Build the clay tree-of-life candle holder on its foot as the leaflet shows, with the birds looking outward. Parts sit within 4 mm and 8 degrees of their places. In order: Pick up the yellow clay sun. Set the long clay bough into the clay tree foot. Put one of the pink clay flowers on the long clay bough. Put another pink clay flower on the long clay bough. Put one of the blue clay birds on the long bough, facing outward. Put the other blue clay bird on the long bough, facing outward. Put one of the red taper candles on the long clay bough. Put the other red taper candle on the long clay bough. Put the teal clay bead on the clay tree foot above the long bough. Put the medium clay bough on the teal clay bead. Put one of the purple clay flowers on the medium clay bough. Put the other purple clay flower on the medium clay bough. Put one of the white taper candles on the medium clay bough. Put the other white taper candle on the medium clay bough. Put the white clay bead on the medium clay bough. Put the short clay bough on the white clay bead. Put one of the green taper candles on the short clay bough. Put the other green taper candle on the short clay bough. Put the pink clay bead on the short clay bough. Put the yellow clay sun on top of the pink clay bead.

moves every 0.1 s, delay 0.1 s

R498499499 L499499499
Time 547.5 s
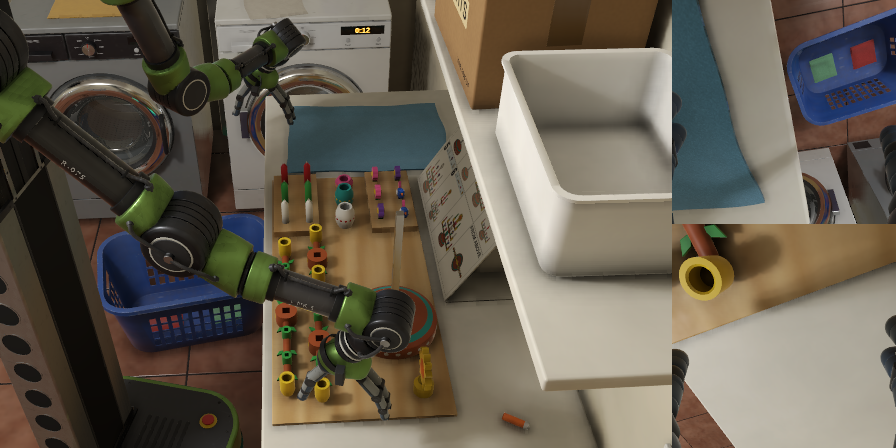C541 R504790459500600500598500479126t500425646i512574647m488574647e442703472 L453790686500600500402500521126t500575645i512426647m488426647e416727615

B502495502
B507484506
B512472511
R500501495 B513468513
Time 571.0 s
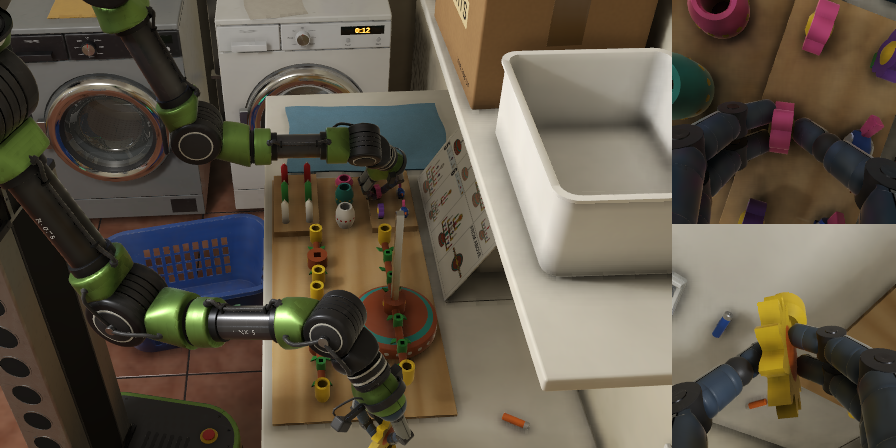C541 R519768429512599511429500571011t500484646i512511646m488514645e419730461 L525798616488592537595500530009t500513645i512487646m488487647e429734584

hold
L499491501t500488496i500510497
L499482500t500488495
L499474499501499499500i500510496m500512496
L498471495t500487495
L497470483502497498500
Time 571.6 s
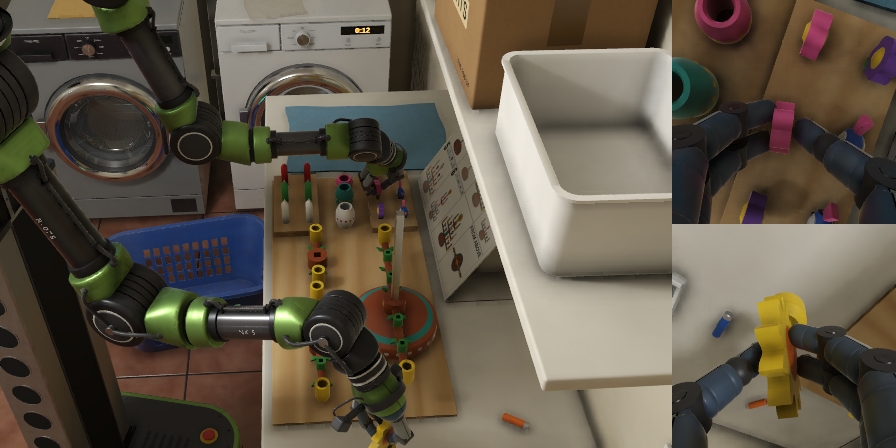C541 R519768429511599511429500571011t500484646i512511646m488514645e419730461 L525793616489592538595499531009t500513645i512487647m488487647e428735583

L495469470503496497500t500487494i500510496m500512495
L493469454503495496500
L490470444503495496500t500485494i500511496m500513495
L487473437503496497500i500511495
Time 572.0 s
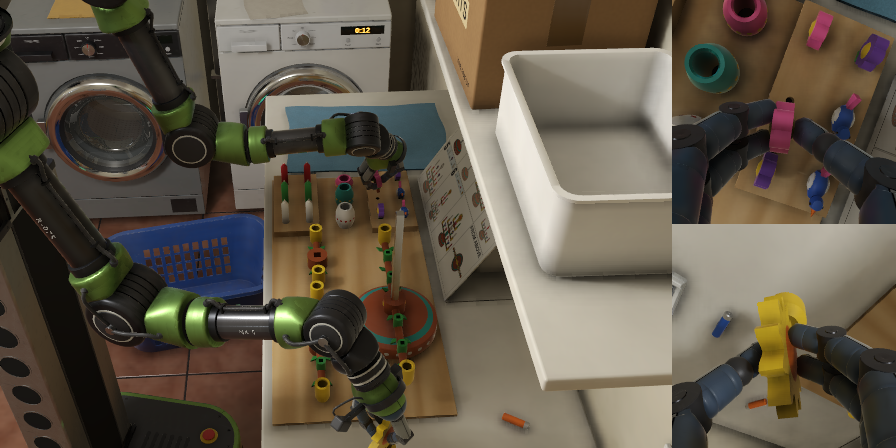C541 R519768429511599511429500571011t500484646i512511646m488514645e419730461 L524783606490591540594495535009t500513645i512487646m488487647e426735580

L485476434503497498500
L483479432
L481482431502500499500
L479485431501501500500
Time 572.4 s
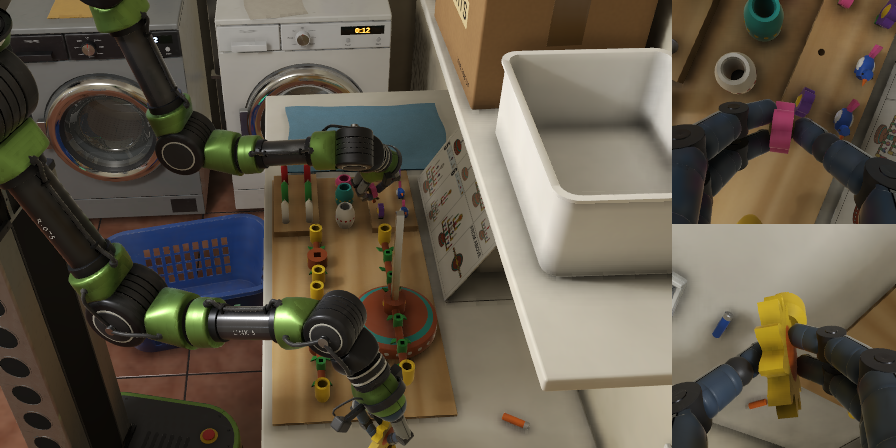C541 R519768429511599511429500571011t500484646i512511646m488514645e419730461 L520775585492590542592491537009t500513645i512487646m488487647e424735575

L478487431501502501500
L478489431500503501500
L478492431499504502500
L479495430499506502500
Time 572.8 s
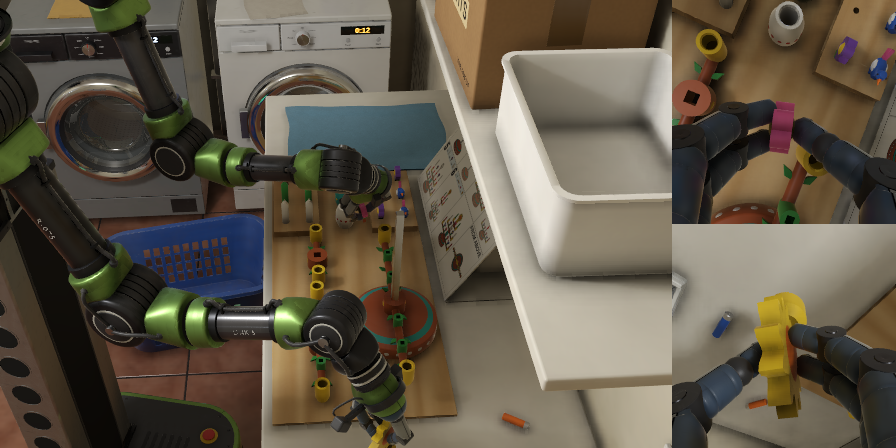C541 R519768429511599511429500571011t500484646i512511646m488514645e419730461 L513771562493590544593491534009t500513645i512487646m488487647e424735569

L480497430498506502500
L482499430498507502500
L486501431498507503500
L492502433498507503500
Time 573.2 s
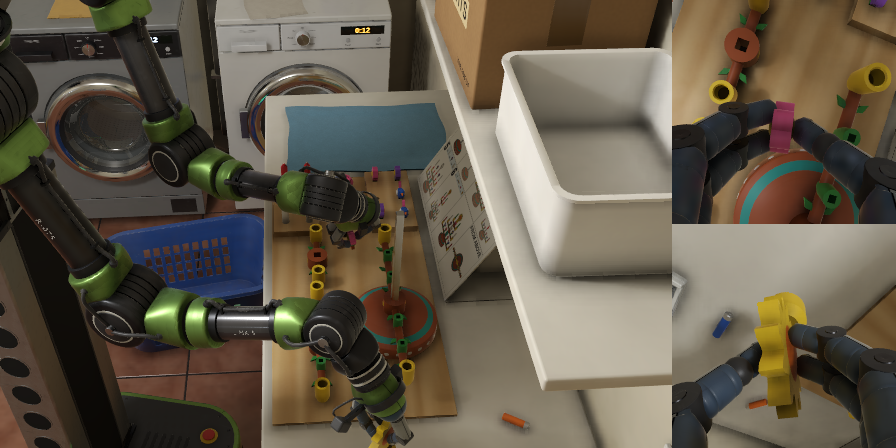C541 R519768429511599511429500571011t500484646i512511646m488514645e419730461 L507771539494590543596493528009t500513645i512487646m488487647e425733561

L500503435498506503500
L512503441497506502500
L523502447497506502500
L536501455497507502500
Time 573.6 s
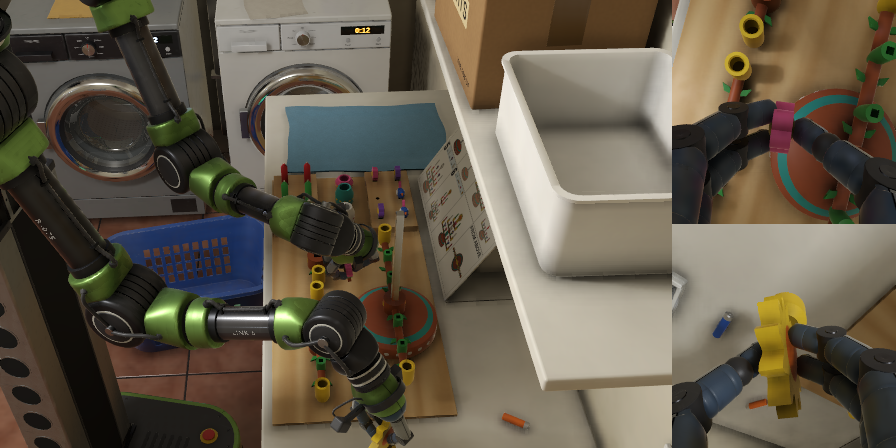C541 R519768429512599511429500571011t500484646i512511646m488514645e419730461 L508772519494590542598496521009t500513645i512487646m488487647e433727550

L545499462497507502500
L549498472497506502500
Rt500522490m500482492 L546498481497505501500
L534501489
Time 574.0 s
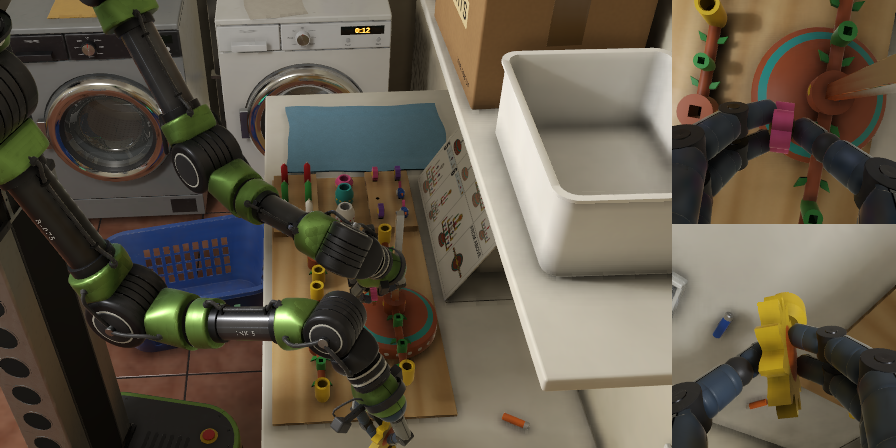C541 R519769429512599511429500571011t500484646i512511646m488514645e419730461 L522772506495591541599499514009t500513645i512487646m488487647e446715539

L521504496498503500500
L509504499
hold
L500500501
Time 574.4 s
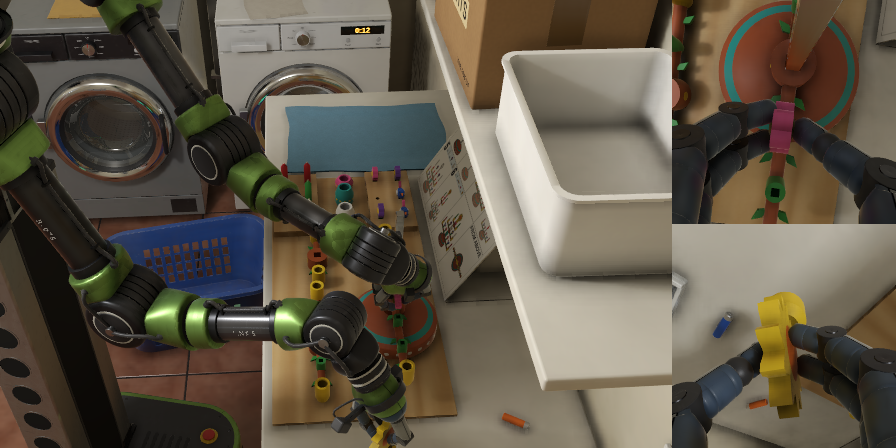C541 R519769429512599511429500571011t500484646i512511646m488514646e419730461 L530774504495592539599500511009t500513645i512487646m488487647e450711537

hold
hold
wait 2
L499499502t500486494m500514494
hold
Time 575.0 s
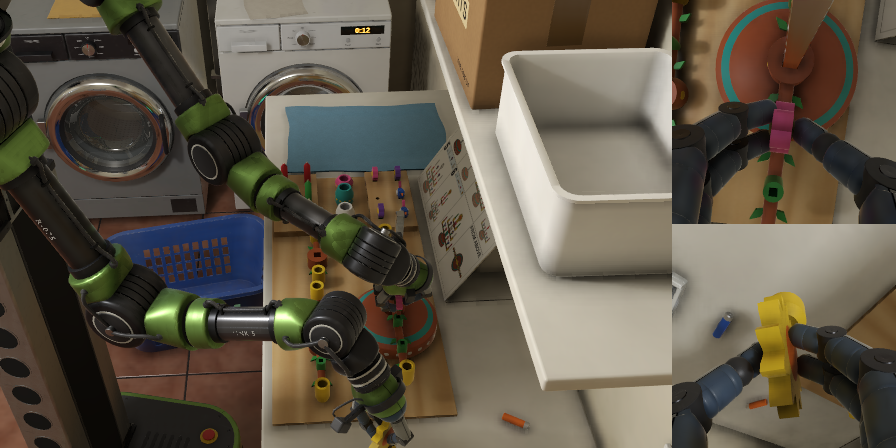C541 R519769429512599511429500571011t500484646i512511646m488514646e419730461 L530774504496592539599500511009t500513645i512487646m488487647e450711537

hold
L500500502499500502500
L501501501498500505500
L502503501497500506500
L501504501
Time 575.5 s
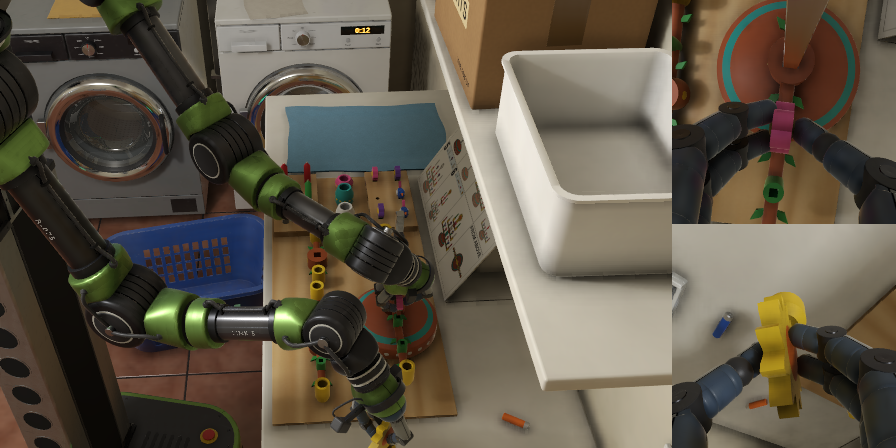C541 R519769429512599511429500571011t500484646i512511646m488514646e419730461 L530774504492592538599504511009t500513645i512487646m488487647e452710537

L500506502
L499506501
L498506502
L499506501
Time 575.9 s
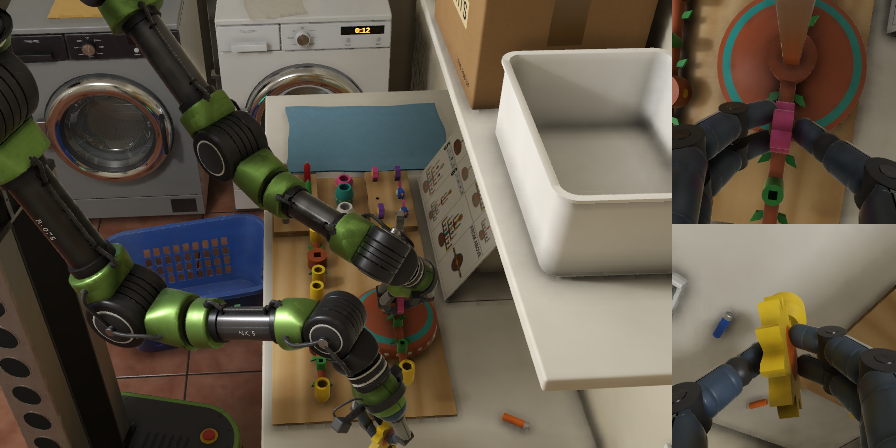C541 R519769429512599511429500571011t500484646i512511646m488514646e419730461 L530777504490592537599506511009t500513645i512487646m488487647e453709537

L499506501
L499506501
L499505502
hold
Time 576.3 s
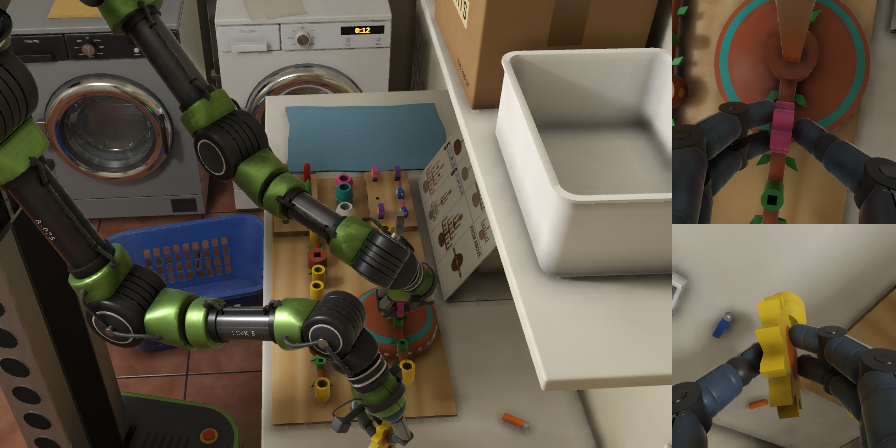C541 R519769429512599511429500571011t500484646i512511646m488514646e419730461 L530779504490592537599506511009t500513645i512487646m488487647e453708536

hold
L499499501500500500500
hold
hold
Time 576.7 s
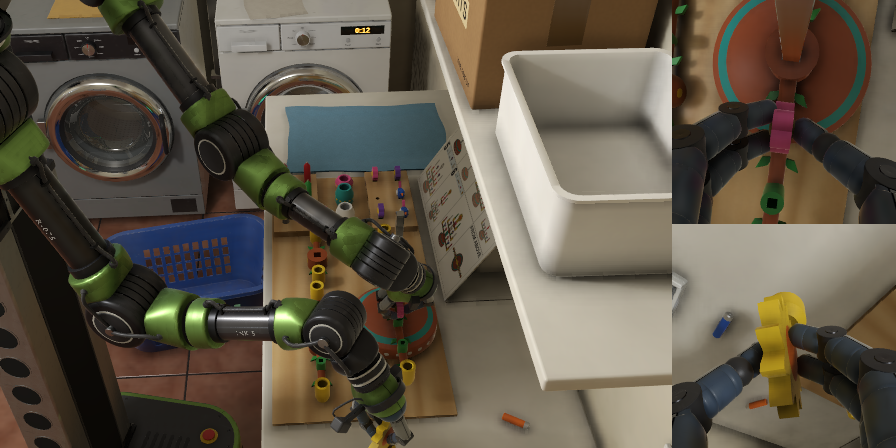C541 R519768429512599511429500571011t500484646i512511646m488514646e419730461 L531779504490592537599506511009t500513645i512487646m488487647e454708536

hold
Lt500489496i500508497m500511496
L498498502t500496499i500503499m500504499
Lt500501500i500499500m500499500
L498499502t500502500i500498500m500498500
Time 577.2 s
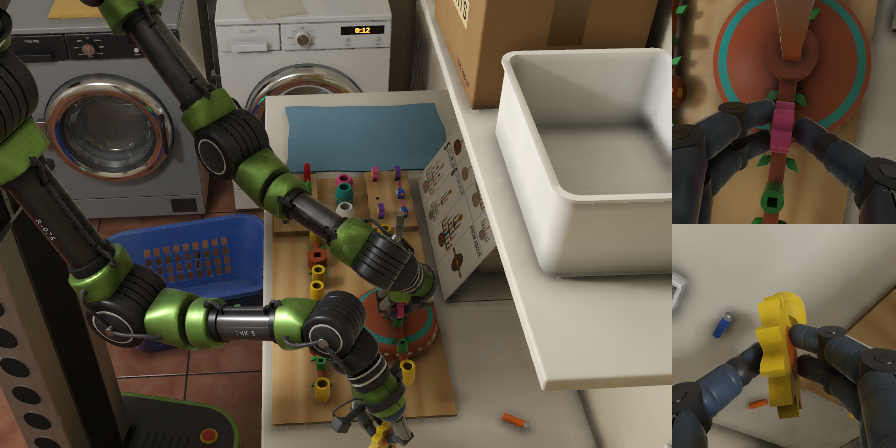C541 R519769429512599511429500571011t500484646i512511646m488514646e419730461 L530779504490592537599506511011t500515646i512486647m488486647e453708536

Lt500503500i500497500m500497500
Lt500504500i500496500m500496500
Lt500512500i500488500m500488500
L499497501t500519500i500481500m500481499
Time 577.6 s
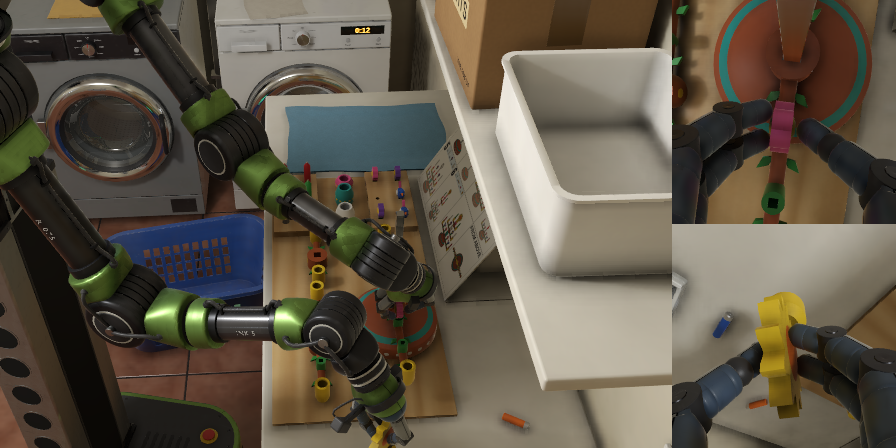C541 R519769429512599511429500571011t500484646i512511646m488514646e419730461 L530779504490592537599506511022t500520646i512481647m488481647e453708536

L499491501t500519500i500481500m500481499
L499484501
L497479502
L493476501
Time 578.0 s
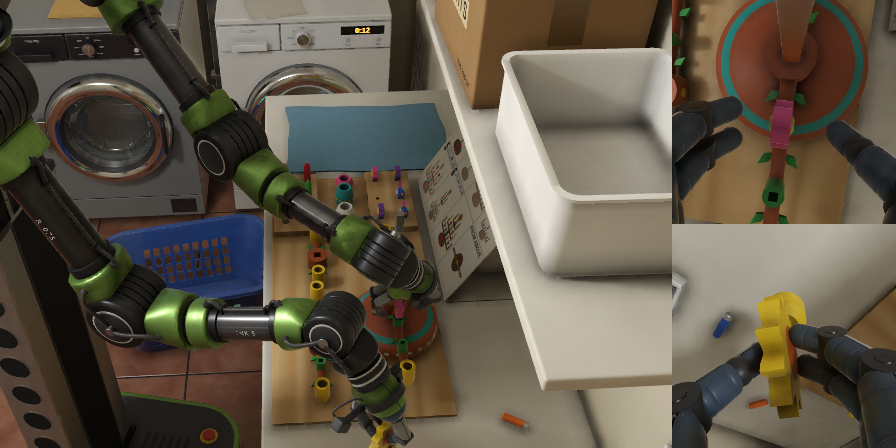C541 R519769429512599511429500571011t500484646i512511646m488514646e419730461 L530776504490592537599506511058t500538646i512463647m488463646e453709537

L481477500500498498500
L469478500499497497500
L457483505499496496500
L452486511498496496500
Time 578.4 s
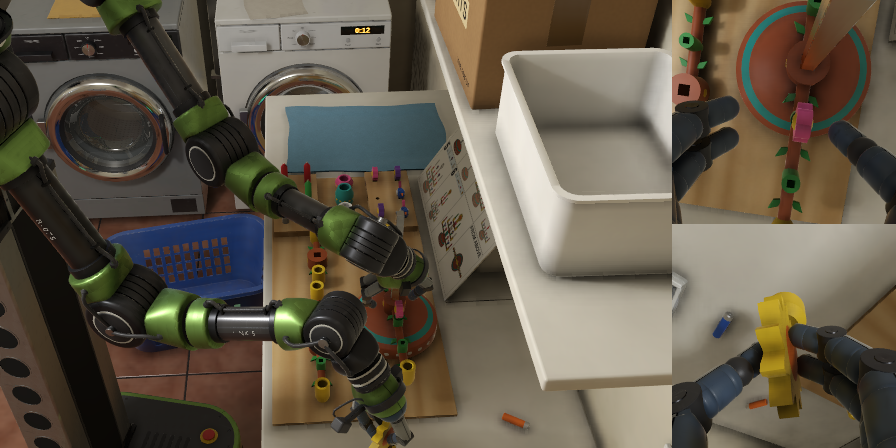C541 R519769429511599511429500571011t500484646i512511646m488514646e419730461 L523769503492593536599503513059t500539646i512463647m488462646e445716540

L453491522498495496500
L458495533498495496500
L467500545498495496500
L476503555498495496500
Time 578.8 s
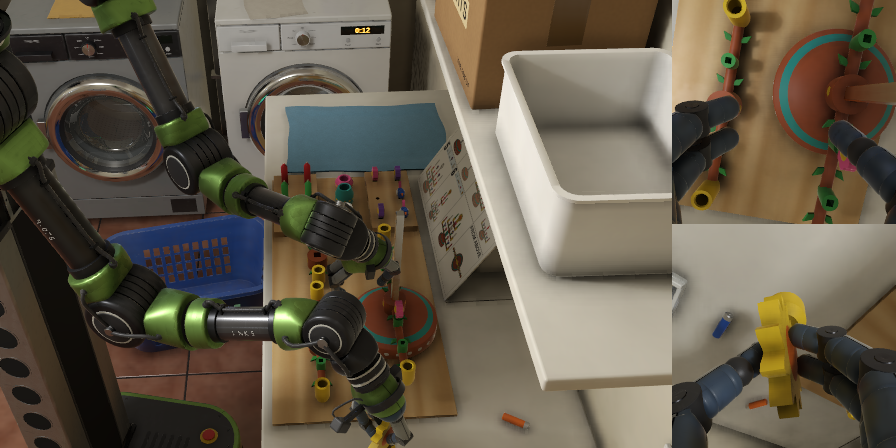C541 R519768429512599511429500571011t500484646i512511646m488514646e419730461 L509767512495594533598499518059t500539646i512463647m488462646e433727550

L485506562497494496500
L492507567496494496500
L497509569496494495500
L502510570496494495500
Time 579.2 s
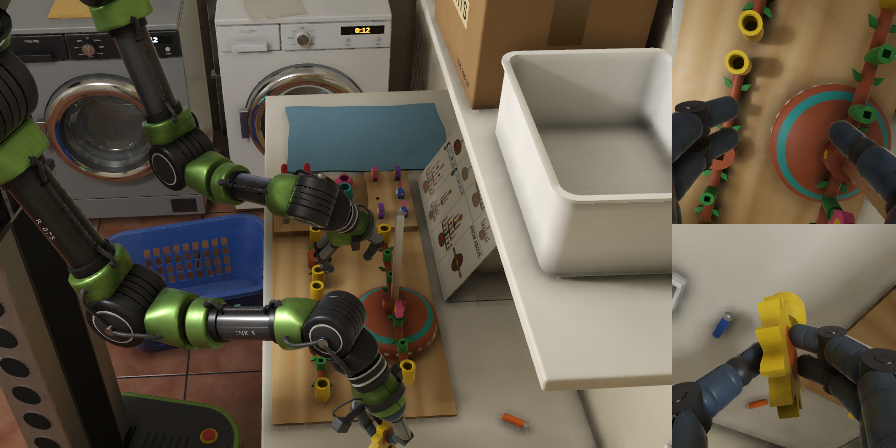C541 R519769429512599511429500571011t500484646i512511646m488514646e419730461 L506769532498596528597495524059t500539646i512462647m488462646e423734564

L505511571495494495500
L508511570495493496500
L510511570494493496500
L511511570494493496500
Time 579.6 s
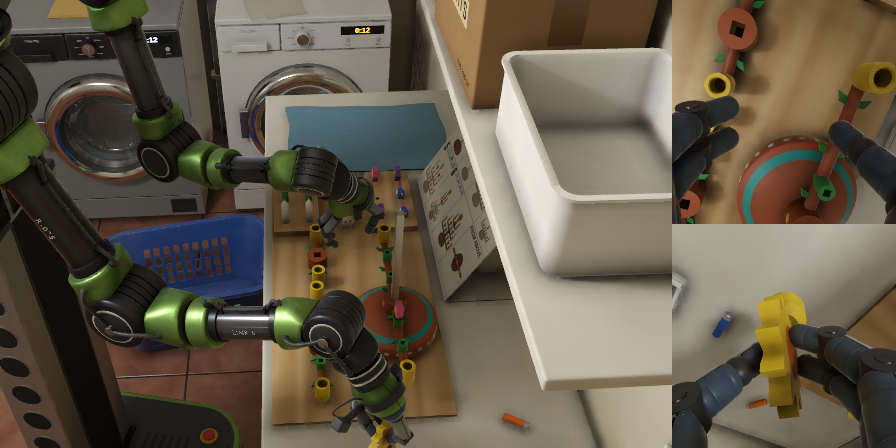C541 R519768429512599511429500571011t500484646i512511646m488514646e419730461 L509773554500597522594492532059t500539646i512462647m488462646e416737574

L512512570494494495500
L513512570493494496500
L514512569493494496500
L514512569492493496500
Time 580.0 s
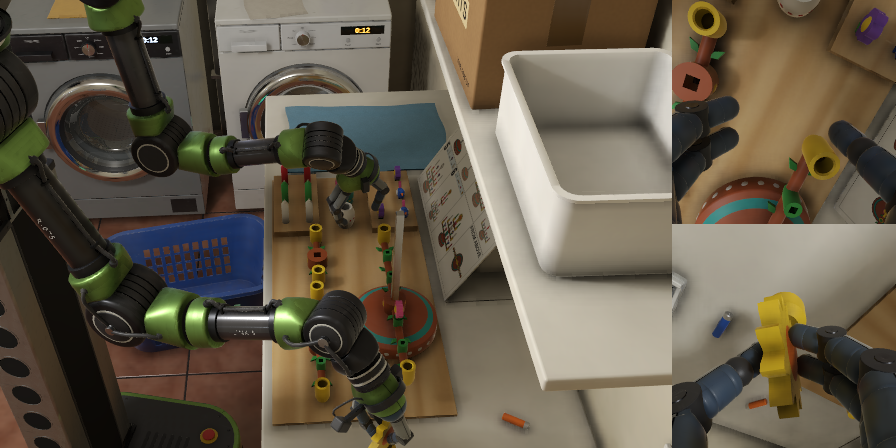C541 R519768429512599511429500571011t500484646i512511646m488514646e419730461 L513777576503599514592492539059t500539646i512462647m488462646e412738579

L514513569492493496500
L514513569492493496500
L513513570492492497500
L512513570491492497500
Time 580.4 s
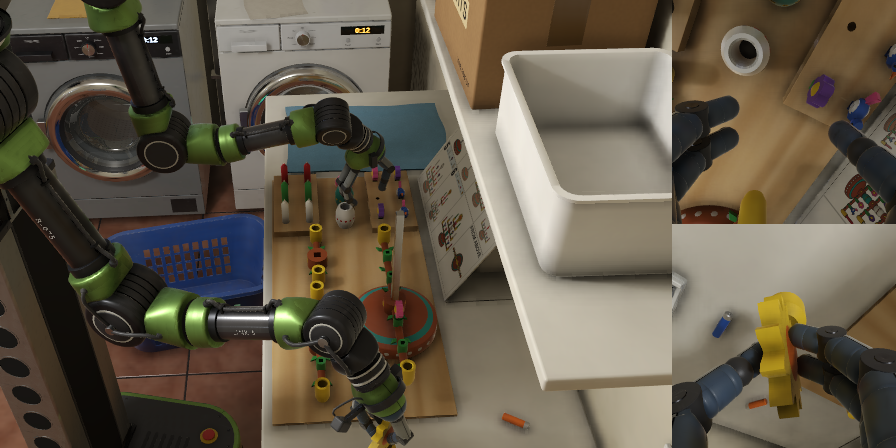C541 R519768429512599511429500571011t500484646i512511646m488514646e419730461 L518781598506600505588493547059t500539646i512462647m488462646e414738582

L511513570491492498500
L510513569491492498500
L508513567491493498500
L505513564491493498500
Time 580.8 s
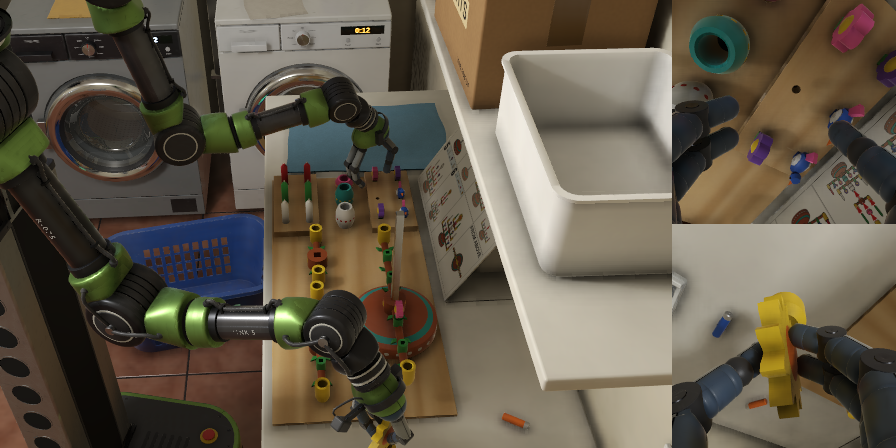C541 R519768429512599511429500571011t500484646i512511646m488514646e419730461 L522786620507600495583497555059t500539646i512462647m488462646e421736588

L502511553492494498500
L499508541494495499500
L498504524
hold
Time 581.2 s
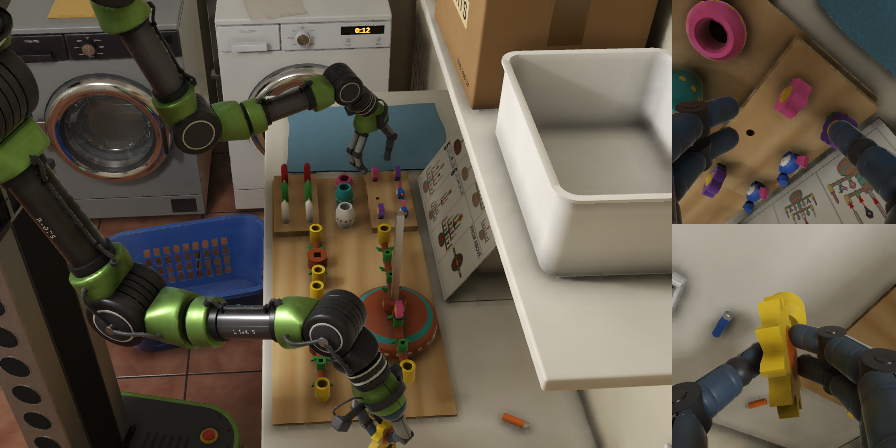C541 R519768430512599511429500571011t500484646i512511646m488514646e419730461 L523789635509599487580501560059t500539646i512462647m488462646e426734594

hold
hold
L499499500
hold
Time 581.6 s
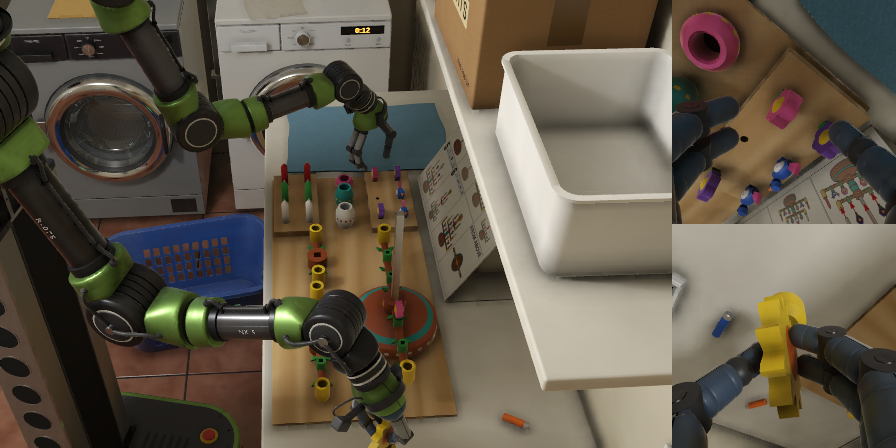C541 R519768429511599511429500571011t500484646i512511646m488514646e419730461 L523790636509599487580500560059t500539646i512462647m488462646e426734594

hold
hold
L499499498
hold
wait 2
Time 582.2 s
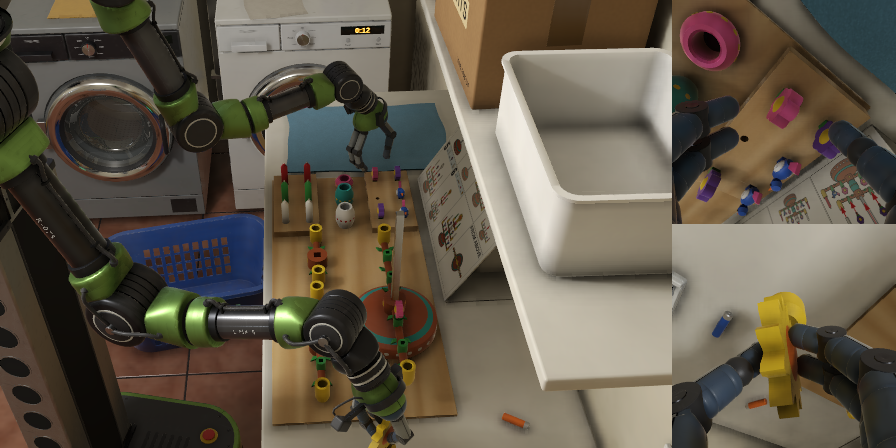C541 R519768429512599511429500571011t500484646i512511646m488514646e419730461 L523790635509599487580500560059t500539646i512462647m488462646e426734594

hold
L500506499t500496500i500504500m500504500
L500513499t500495500i500505500m500505500
L501519498500499499500t500495500i500505500m500505500
L501521497t500495500i500505500m500505500
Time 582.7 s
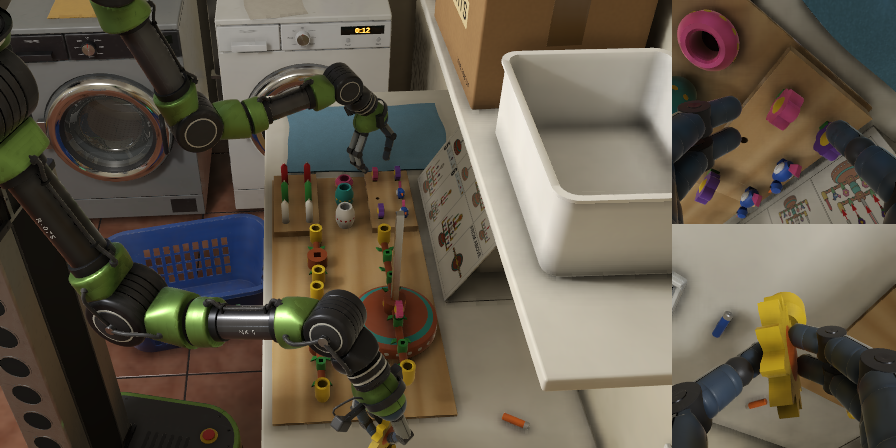C541 R519768429512599511429500571011t500484646i512511646m488514646e419730461 L523792635509599487580501560053t500536646i512466647m488465646e426734594

L501517497t500497500i500502500m500502500
L500512498t500492498i500506499m500505499
Lt500497499i500502500m500502500
Lt500493498i500505499m500505499
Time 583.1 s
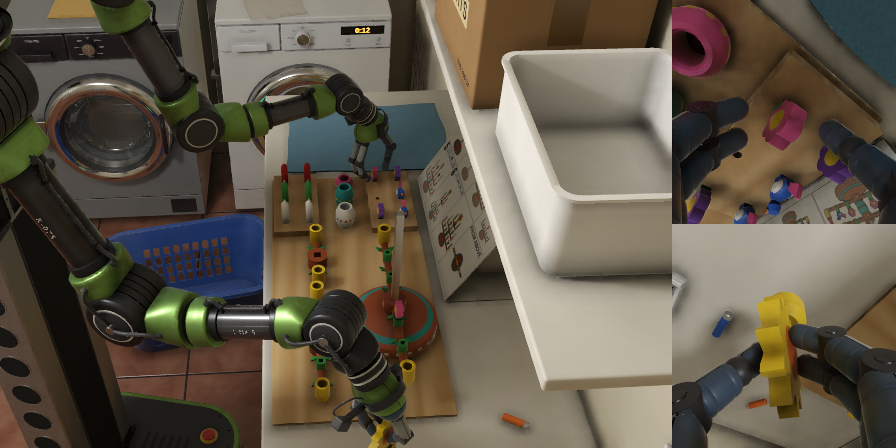C541 R519768429511599511429500571011t500484646i512511646m488514646e419730461 L524798634510599487579500561042t500529645i512470646m488470646e426734594

L499501500t500503501i500499501m500500501
Lt500503501i500499500
hold
Li500499500
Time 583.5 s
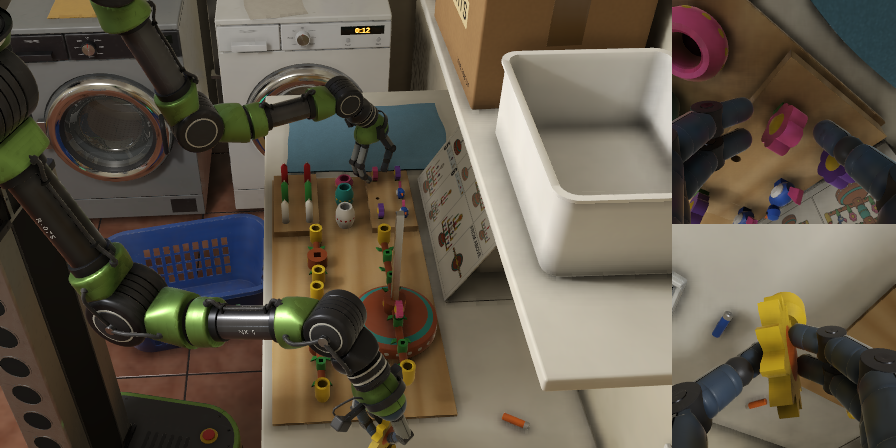C541 R519768429512599511429500571011t500484646i512511646m488514646e419730461 L524798634510599487579500561043t500530645i512471646m488470647e426734594

Lt500495500i500505500m500506500
Lt500495500i500504500
Lt500495500i500505500m500506500
Lt500495500i500505500m500506500
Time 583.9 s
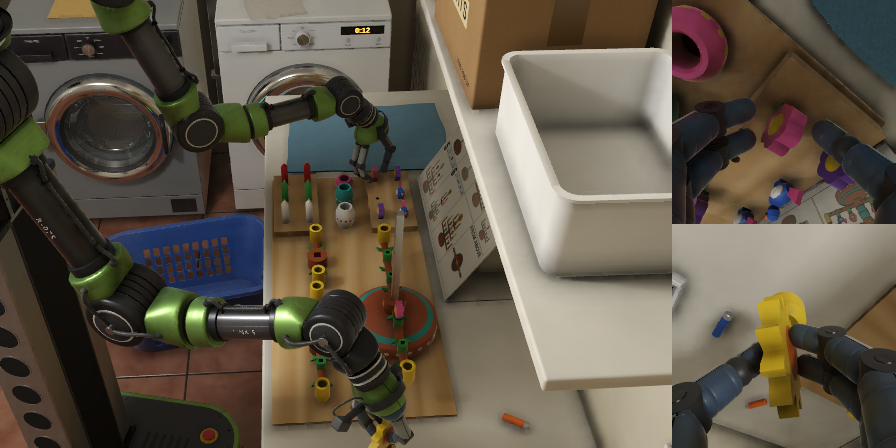C541 R519768429511599511429500571011t500484646i512511646m488514646e419730461 L524798634510599487579500561034t500526645i512475646m488475647e426734594

Lt500495500m500506500
Lt500495500i500505500m500506500
Lt500495500i500505500m500506500
Ri500487495 Lt500495500m500506500
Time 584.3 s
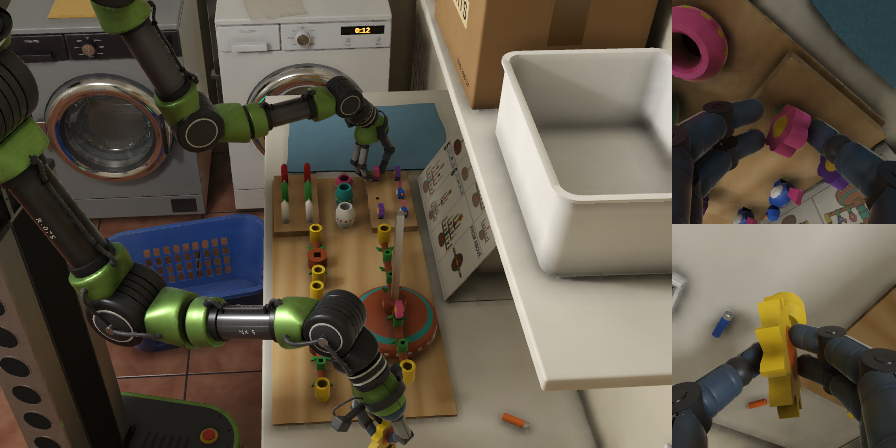C541 R519768429512599511429500571011t500484646i512511646m488514646e419730461 L524798634510599487579500561022t500520645i512480646m488482647e426734594

Lt500500501i500505500m500501499
Lt500501500i500505500
Lm500500499
Li500505500
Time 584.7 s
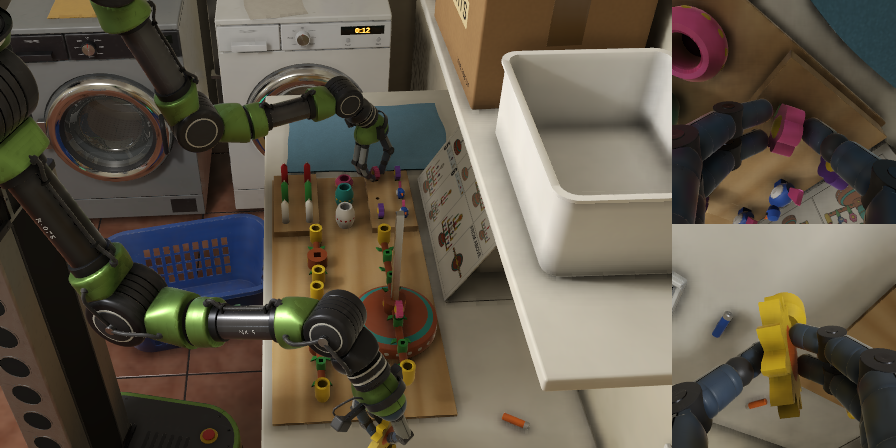C541 R519768429512599511429500571011t500485646i512511647m488514646e419730461 L524798634510599487579500561019t500520646i512485646m488483646e426734594

Li500505500
Li500505500
Li500505500
Lt500499500i500501500
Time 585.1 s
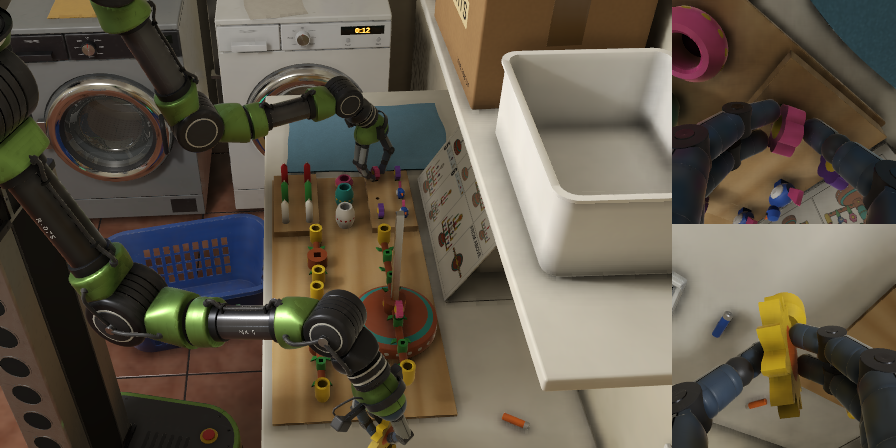C541 R519768429512599511429500571011t500485646i512511647m488514646e419730461 L524798634510599487579500561017t500520646i512490647m488483646e426734594

Lt500493498i500504498m500505499
Lt500488495i500508496m500509497
Lt500492497i500505497m500506498
Lt500493498i500507497m500506498
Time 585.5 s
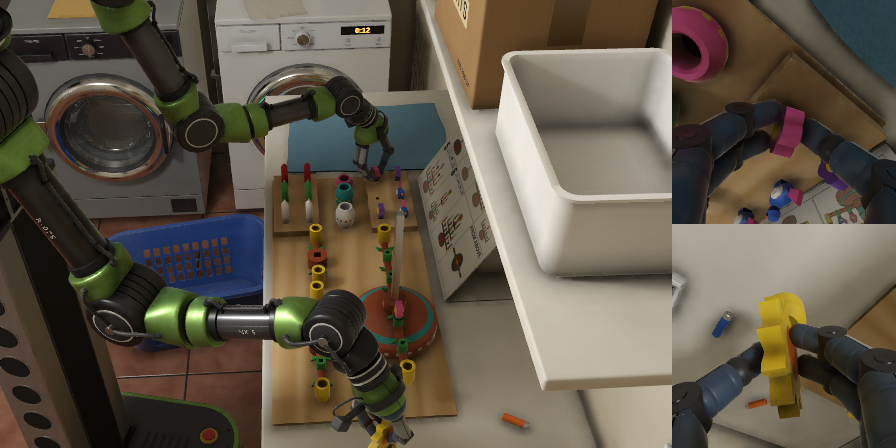C541 R519768429511599511429500571011t500485646i512511647m488514646e419730461 L524798634510599487579500561012t500516644i512490646m488484646e426734594

Lt500493498m500506498
Li500508497m500507498
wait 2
L499490499
L499482499
L499475499
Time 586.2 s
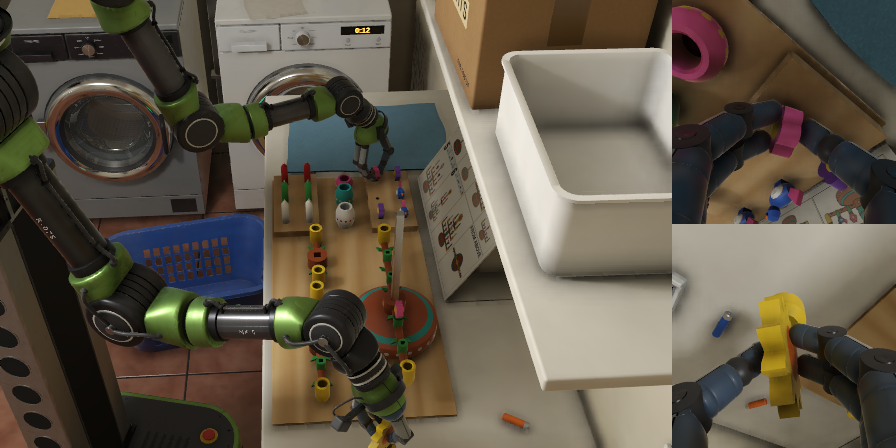C541 R519768429511599511429500571011t500485646i512511647m488514646e419730461 L524797634510599487579500561011t500516644i512491646m488485646e426734594

L499473497500501500500
L498476487500502500500
L497479474500504500500
L494482458500506500500
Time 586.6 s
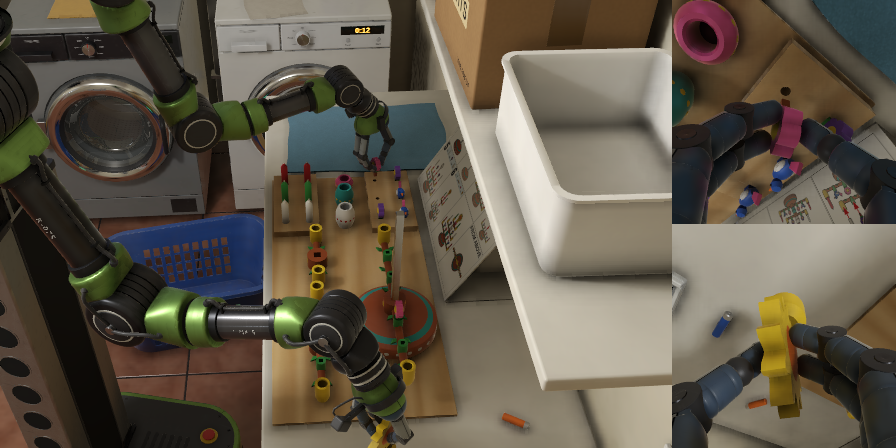C541 R519768429512599511429500571011t500485646i512511647m488514646e419730461 L524789632510599488580500560011t500516644i512491646m488485646e425735593

L492483445500508500500
L489484437500508500500
L487486433500509500500t500491497i500509497m500508497
L486487431500509500500t500490496i500510496
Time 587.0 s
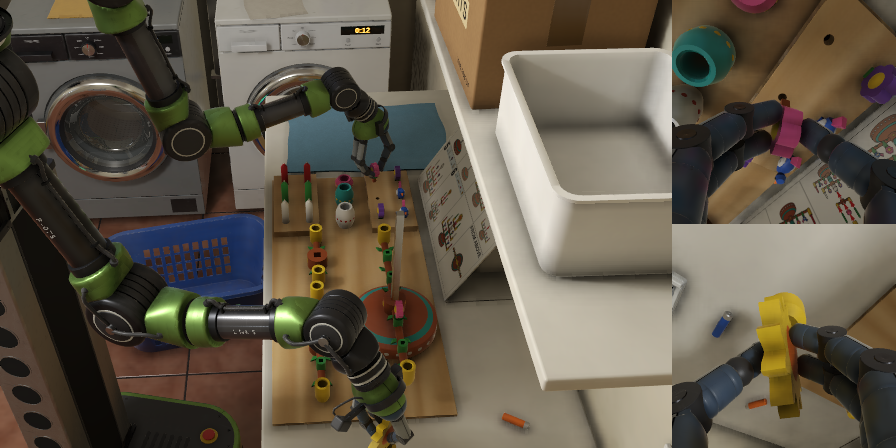C541 R519768429511599511429500571011t500485646i512512647m488514646e419730461 L522784615509599487585499553011t500516644i512491646m488485646e418737587

L486487431499509500500t500489496i500511496m500510496
L487487431499509500500t500488495i500511495
L488487431499509500500m500510496
L490487431499509500500
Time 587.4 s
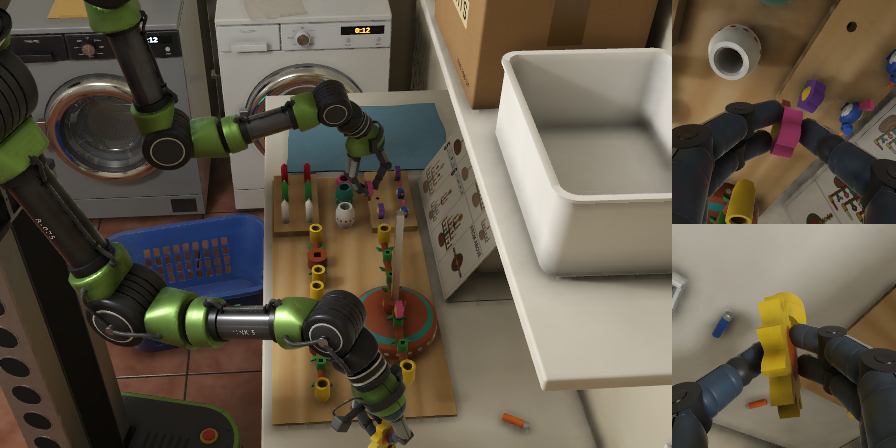C541 R519768429511599511429500571011t500485646i512512647m488514646e419730461 L518780593508599487589499545010t500516644i512491646m488486646e412738583

L493487432499509500500
L497487432499509500500
L502487432500509500500
L507487432500509500500t500493498i500508497m500507498
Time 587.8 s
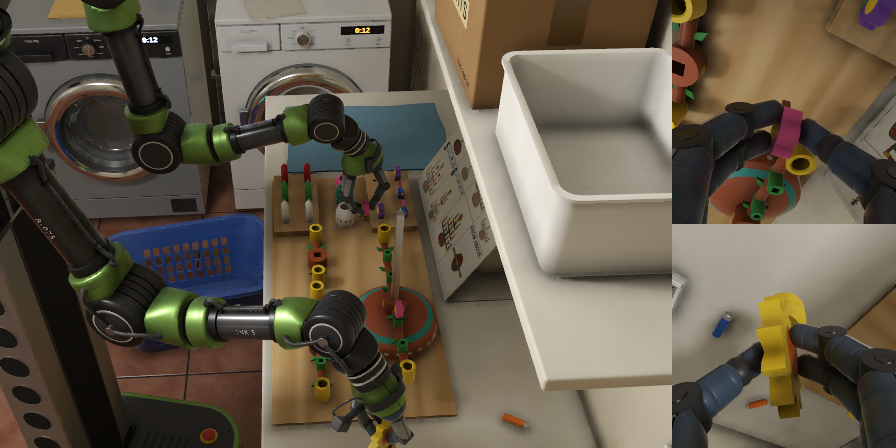C541 R519768429512599511429500571011t500485646i512512647m488514646e419730461 L516776571507599486593499536010t500516644i512491646m488486646e412738580

L513488433499509500500i500509496m500507497
L518489435499509501500i500508497
L522490437499509501500
L524493444499508500500t500491497i500509496
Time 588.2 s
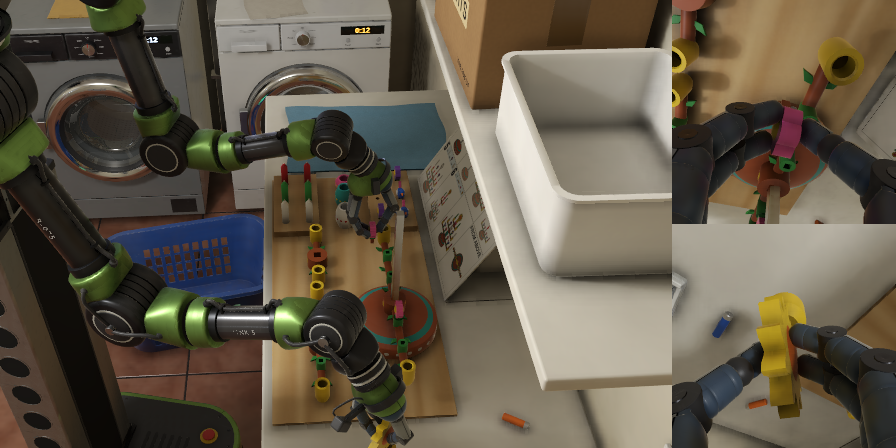C541 R519768429512599511429500571011t500485646i512512647m488514646e419730461 L520773549505599485597499526011t500517645i512491646m488486646e421736575

L522497454499507500500t500489496i500511495m500508497
L516502469t500488496i500512495m500510497
L510505482t500488495
L504505492t500492498i500508497m500506498
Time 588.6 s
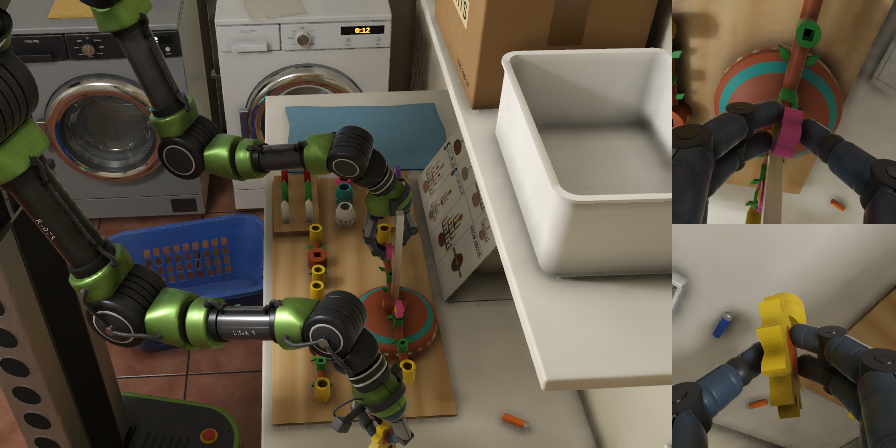C541 R519769429511599511429500571011t500485646i512512647m488514646e419730461 L527772535503599485598500519010t500516645i512491646m488486646e429734570

hold
hold
Lt500492497
L499499501500501500500
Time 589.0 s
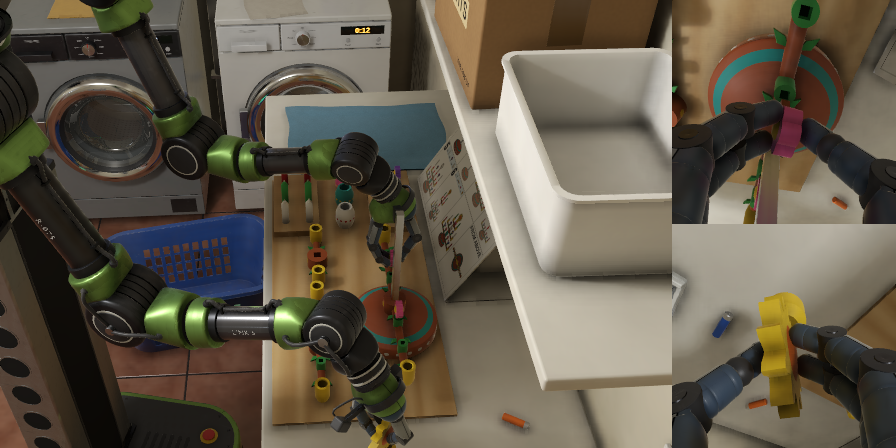C541 R519768429512599511429500571011t500485646i512512647m488514646e419730461 L528773533503599484598500519011t500517645i512491646m488486646e429733570

hold
hold
hold
L499500501500497499500
